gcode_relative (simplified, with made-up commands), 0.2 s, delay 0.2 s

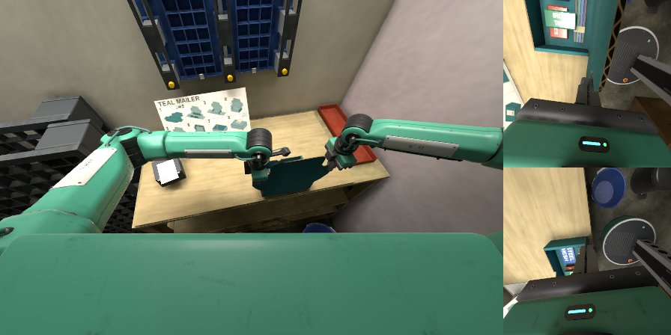R 485 -311 190, 0 0 -100, -97 -24 0, 2. L 430 -23 191, 1 0 -100, -99 -11 -1, 2. Base. Head 0 57. Camera 126 -2 757, 54 0 -84, 0 -100 0

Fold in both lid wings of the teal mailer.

T1 G91 G1 X6.4 Y3.3 Z0.0 A0.0 B-0.1 C10.8 S0.0
T2 G91 G1 X7.4 Y-1.0 Z1.0 A0.0 B0.0 C-10.8 S0.0
